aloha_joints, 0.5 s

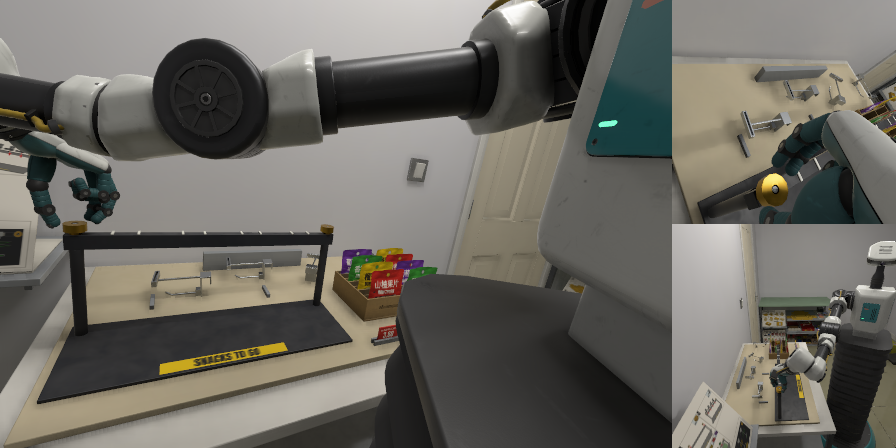R joints 69 -4 23 -36 -106 110, 612 -295 1072, 0 0 -100, -37 -93 0, 36, tips 15 21 124, 24 72 125, 6 73 125, -9 40 65, -21 39 59. Torso joints 454. Base. Camera 205 145 1230, 2 -97 -24, -99 -5 14
[1.196, -0.068, 0.409, -0.631, -1.857, 1.912, 0.38, 0.015, 0.021, 0.124, 0.024, 0.072, 0.125, 0.006, 0.073, 0.125, -0.009, 0.040, 0.065, -0.021, 0.039, 0.059, 0.454, 0.000, 0.000, 0.000]

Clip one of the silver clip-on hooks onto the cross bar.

[1.160, 0.084, 0.750, -0.563, -1.953, 1.566, 0.38, 0.015, 0.021, 0.124, 0.024, 0.072, 0.125, 0.006, 0.073, 0.125, -0.009, 0.040, 0.066, -0.021, 0.039, 0.059, 0.454, 0.000, 0.000, 0.000]
